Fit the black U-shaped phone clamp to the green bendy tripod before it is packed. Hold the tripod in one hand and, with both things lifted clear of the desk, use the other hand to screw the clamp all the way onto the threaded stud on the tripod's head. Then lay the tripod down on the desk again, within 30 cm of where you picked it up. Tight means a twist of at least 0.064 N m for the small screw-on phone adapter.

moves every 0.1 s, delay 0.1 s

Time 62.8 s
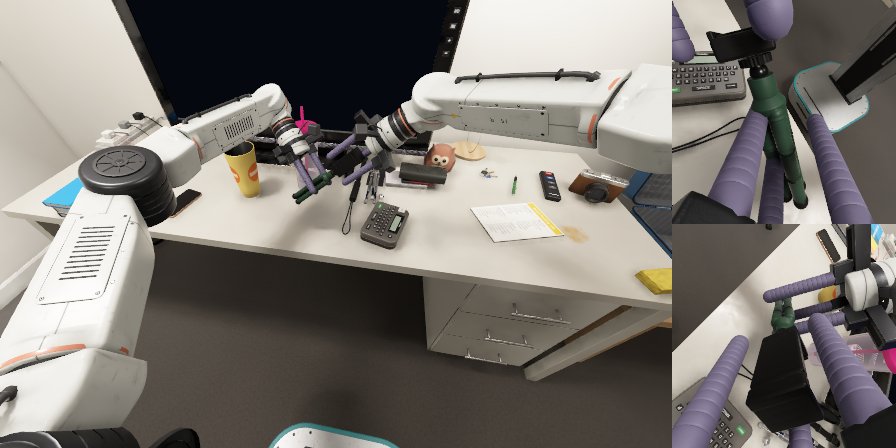C546 R503594388428568510431430481066e596530296 L491608385550563441453463420042e419565332

R501499499536467495500
R500499499536466494500
R500498500535466494500e507523508
R499498499535467495500
R500499499535467495500
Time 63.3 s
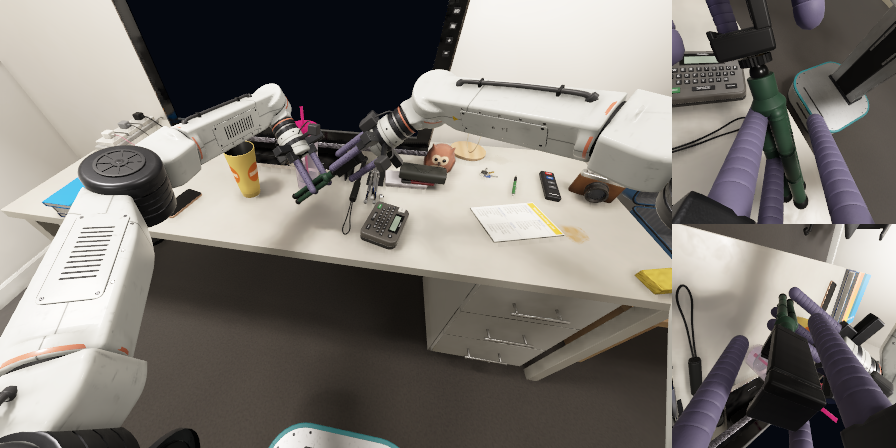C546 R503593388428569511459470414066e602540298 L491608385550563441453463420042e419565332

R500498499535467495500
R500498499534468495500
R500499498534468495500
R499498498534468495500
R499498498534468495500
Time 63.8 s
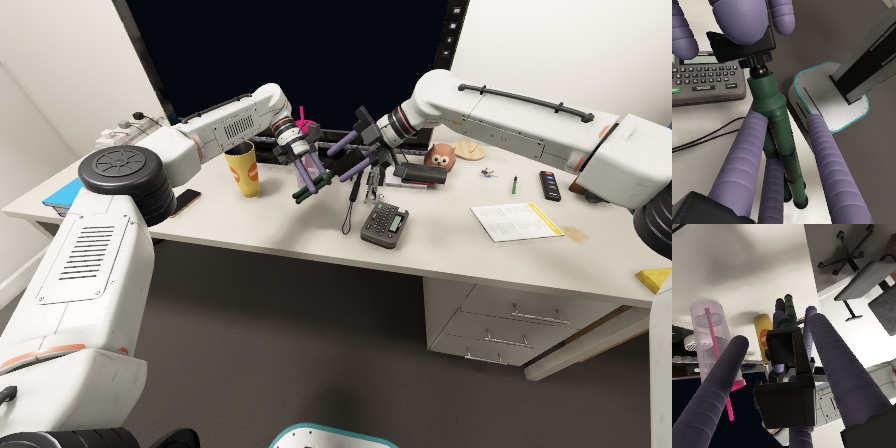C546 R502593388428568511520535408066e605549300 L491608385550563441453463420042e419565332

R500498498534468495500e502522506
R500499498534468495500
R500499498534468495500
R500499498534468495500
R500499497533469495500
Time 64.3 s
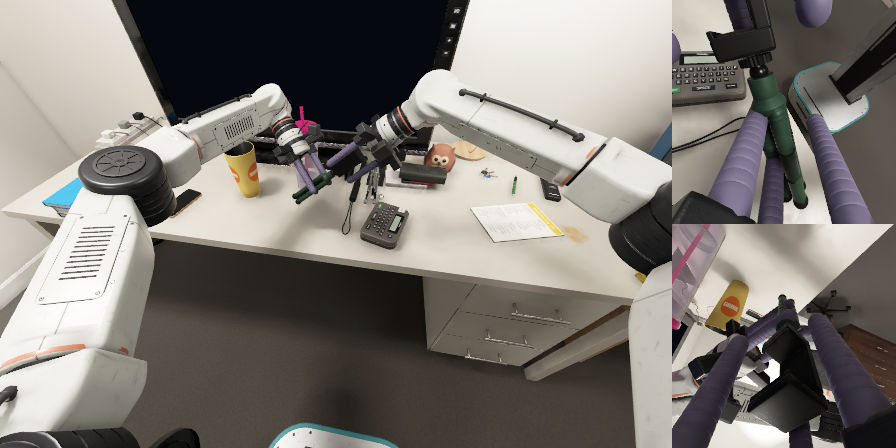C546 R502593388428568510566573483066e607559302 L491608385550563441453463420042e419565332

R500499497533470495500e498521506
R500499498533469495500
R500500498533469495500
R500500498533469495500
R501499498532470495500
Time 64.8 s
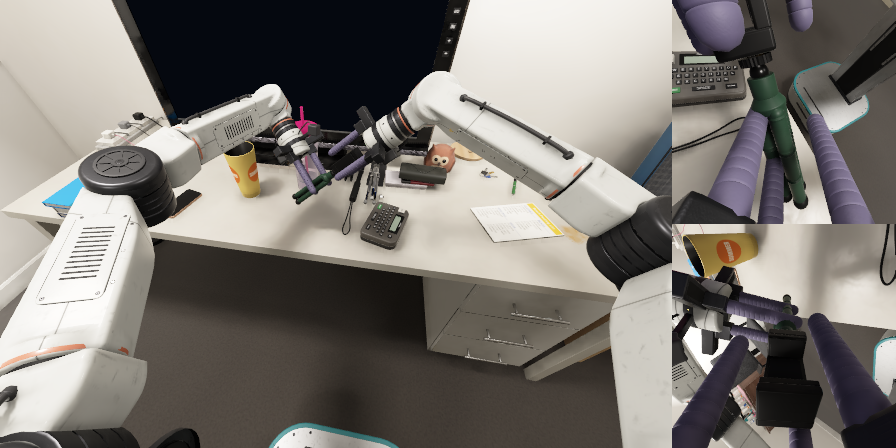C546 R502593387428568511561555557066e607568303 L491609385550563441453463420042e419565332

R501499498530472495500
R500500498519482497500e495513503
hold
hold
R501497499
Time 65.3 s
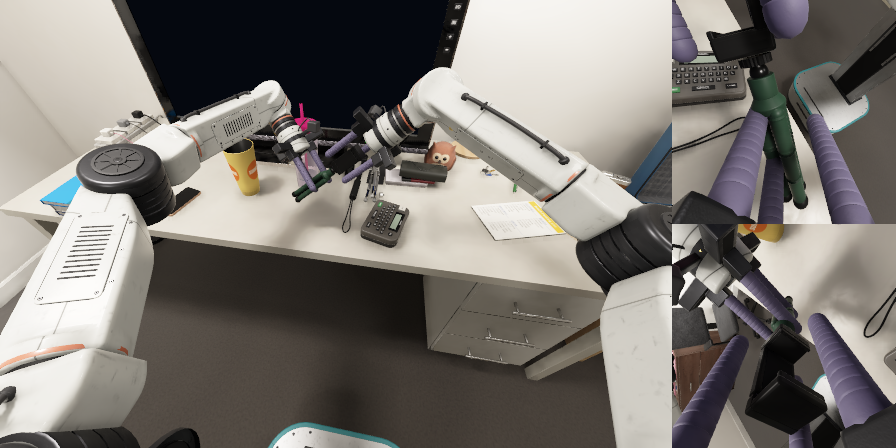C546 R502591387428569511543532585066e606571304 L491606385550563441453463420042e419564332

hold
hold
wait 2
R501499498
hold
hold
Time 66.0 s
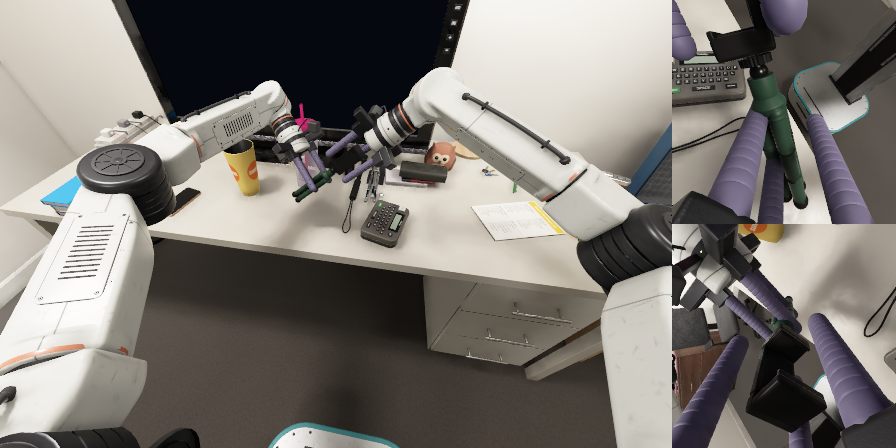C546 R502591387428569511543532584066e607571304 L491607385550563441453463420042e419564332

hold
R500499499500500500460
R500499499500500500460
R501499499500500500460
R501499499500500500460
R501499499501500500460
R500499499501500500460
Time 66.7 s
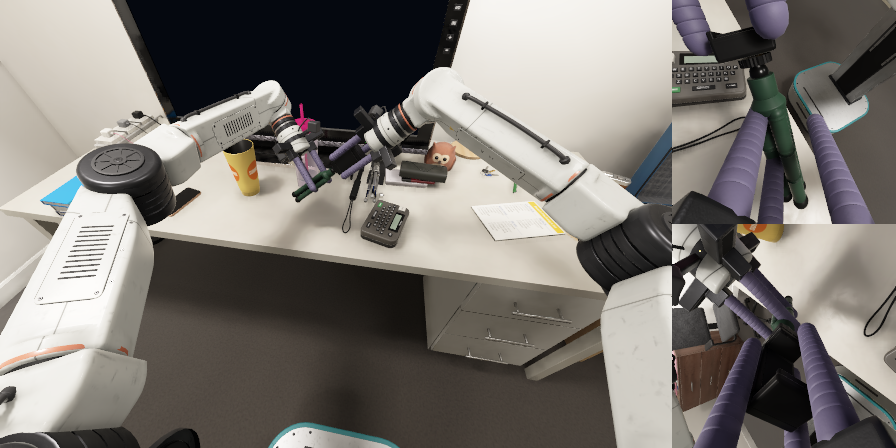C546 R502592387428569510543532584042e607571304 L491607385550563441454462420043e419564332

R501499499500500500460
hold
hold
hold
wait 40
R500498499493507501500
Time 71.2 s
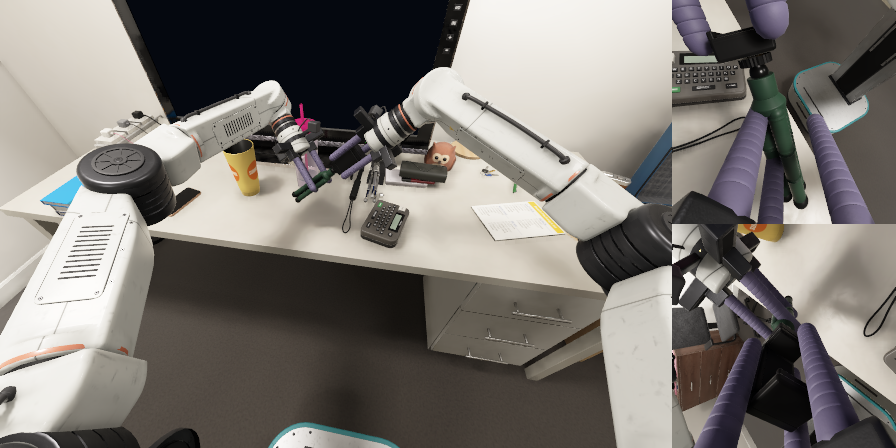C546 R502592387428569510543532584042e606571304 L491607385550563441454462420042e419564332

R500498499480520503500
R500498499472528505500e500489499
R500498500469531505500
R500498500468531505500
R500498501468531505500
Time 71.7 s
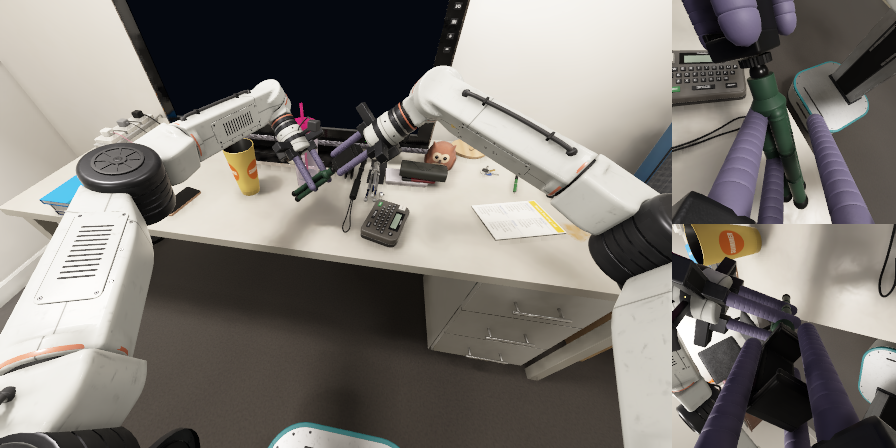C546 R502591387428569510568567529042e607562303 L491606385550563441454462420042e419564332

R500498500468532505500e498489500
R501498501467532505500
R501499501468532505500
R501500501468532505500
R501499501468532505500
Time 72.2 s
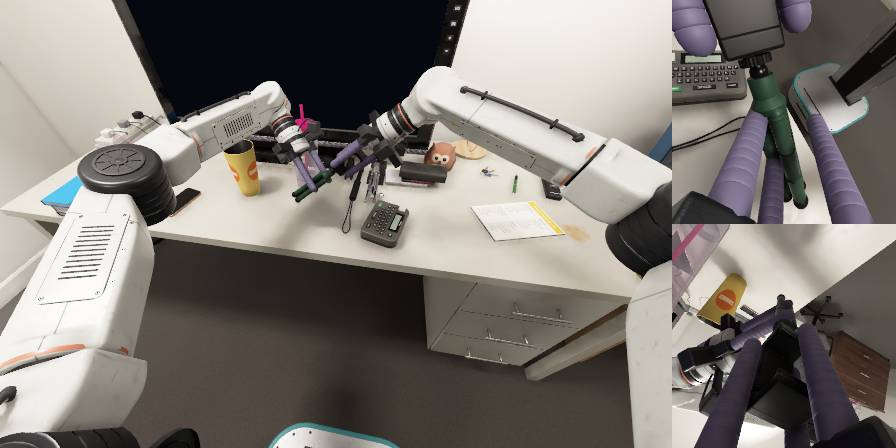C546 R502592387428569510557567452042e606555301 L491607385551563441454462420042e419564332

R501499501468532505500
R502499501467533505500
R502500500466533505500
R502500500466533505500
R502500500466533505500e492488499
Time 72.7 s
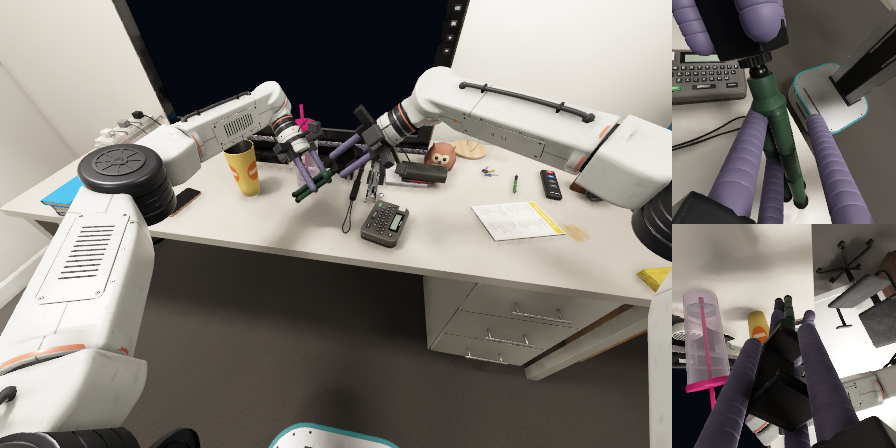C546 R502592388428568510498513401042e604544299 L491607385550563441455461420042e419564332

R502500499466533505500
R502500499466533505500
R502500499466533505500
R501500499466532505500
R501500499466532506500 L500498498
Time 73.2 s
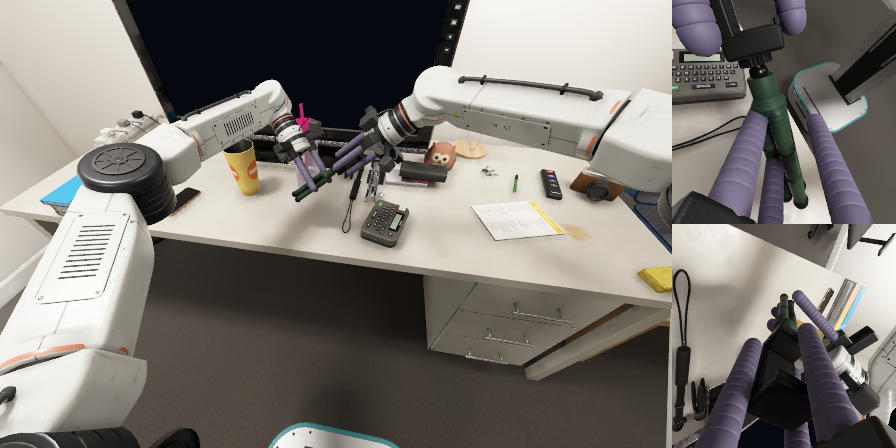C546 R503592388428569510443451434042e600535297 L491607385550564441455461420042e419564332

R501500498466533506500
R501500498466533506500
R500499498465533506500
R500499498466533505500e488491500
R500500498466533505500
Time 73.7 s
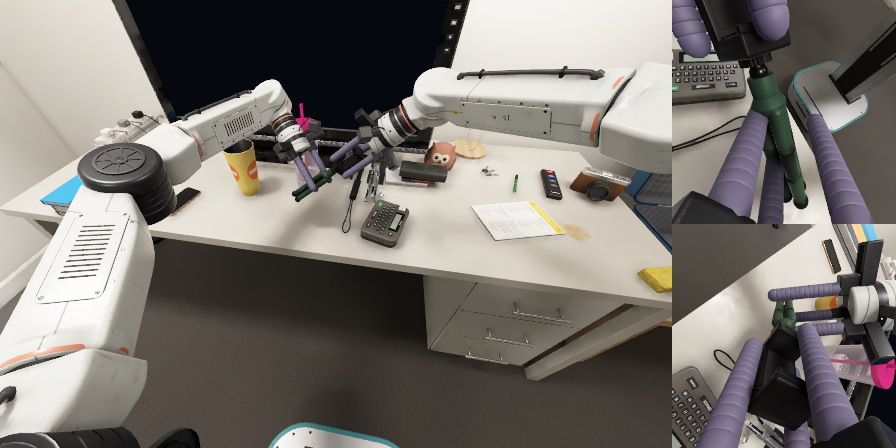C546 R503592387428568510433427511041e594527295 L491606385550564441454462420042e419564332

R500500498466533505500
R500499498466532505500
R500499498467532505500
R499499498467532505500
R499499498467531505500
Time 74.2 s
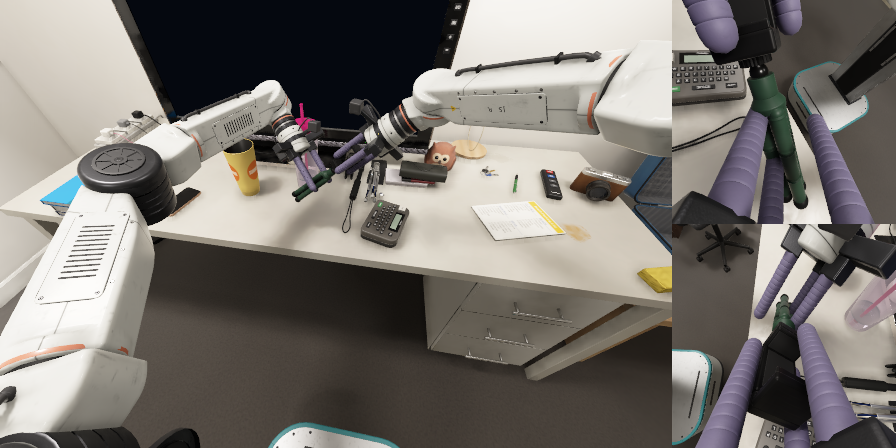C546 R503592387428568510470456585041e587520293 L491607385550564441454462420042e419564332

R500499499468531504500
R500499499468531504500
R499499499468531505500
R500499499476523504500
R500499499489511501500
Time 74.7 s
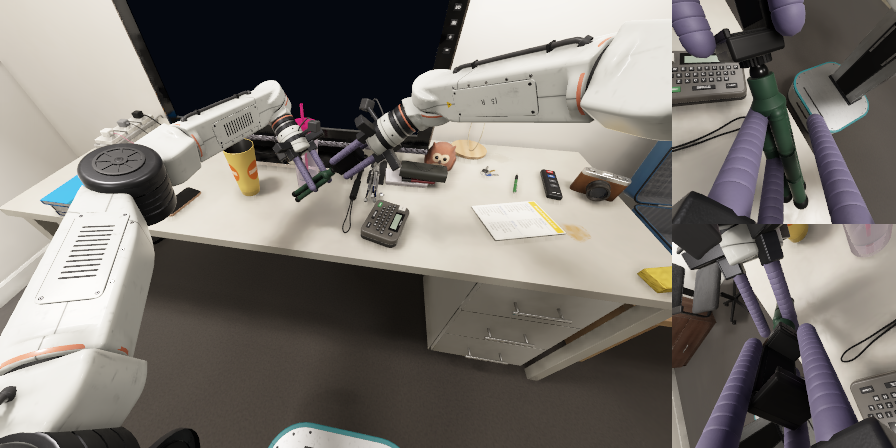C546 R502592387428568510527514595041e579515291 L491606385550563441454462420042e419564332

R500499499498503500500
hold
hold
R500499499500501500500
R500499499498502500500
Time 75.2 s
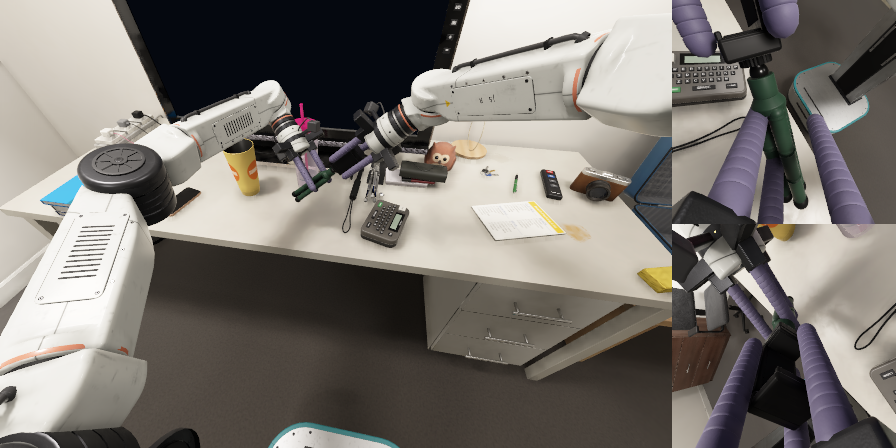C546 R502592387428569511532520593041e578515291 L491606385550563441453462420042e419564332

R500499499498502501500
R500500499498502501500
hold
R501499499499501500500
hold
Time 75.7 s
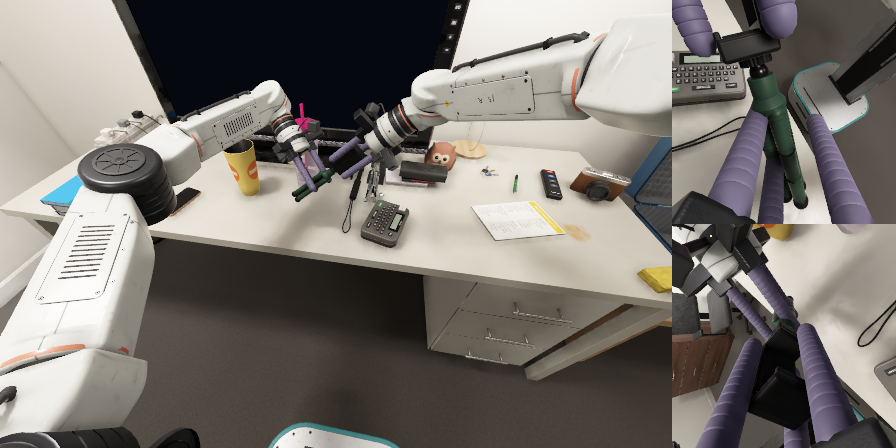C546 R502591387428568510535524591041e578515291 L491606385550563441454462420042e419564332

R500499499500501500500
hold
R500499499499501500500
R501499499500500500500
hold
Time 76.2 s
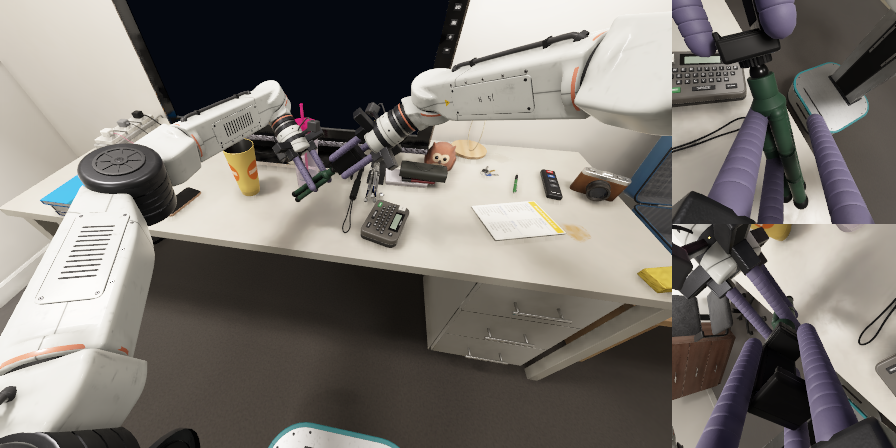C546 R502591387428569510536524590041e578515291 L491606385551563441453462420042e419564332

hold
L500499498
hold
R500499498500500500500
R501499498499502500500
R501499498498502501500
R501499499
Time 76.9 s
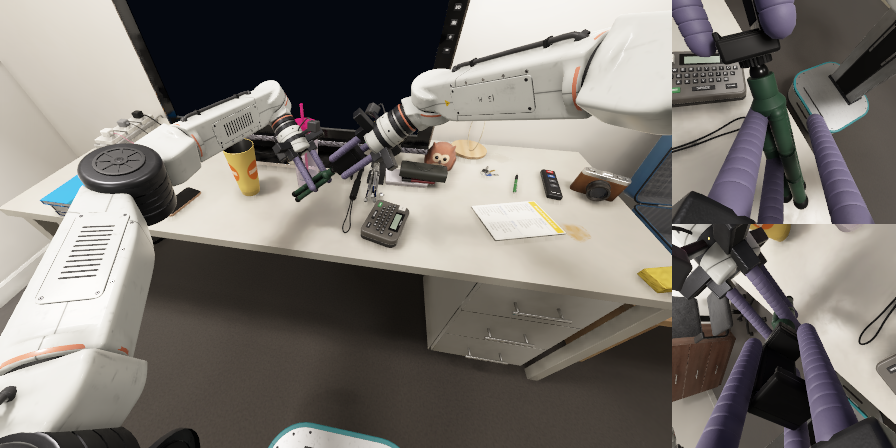C546 R502592387428568511537525589041e578515291 L491606385550563441453462420042e420564332

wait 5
R501498499
hold
hold
R500498498499502500500
R501498498498502500500
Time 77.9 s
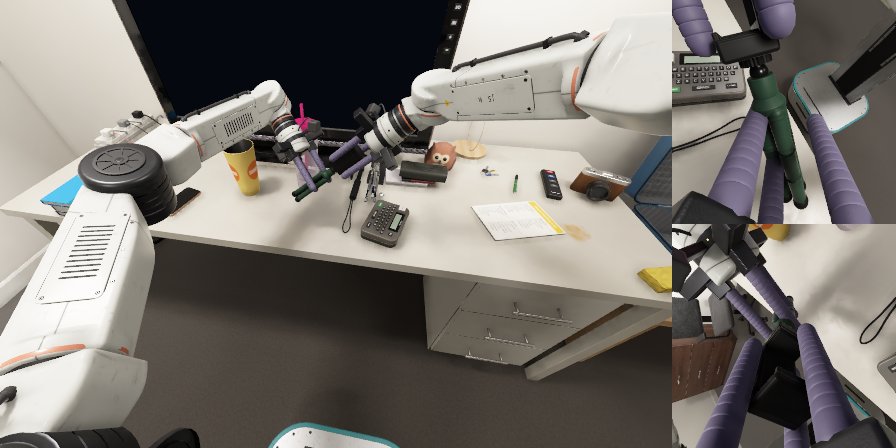C546 R502591387428568510538526589041e578514291 L491606385550563441453462420042e419564332

R501498499498501500500
hold
hold
hold
R501498498499502501500
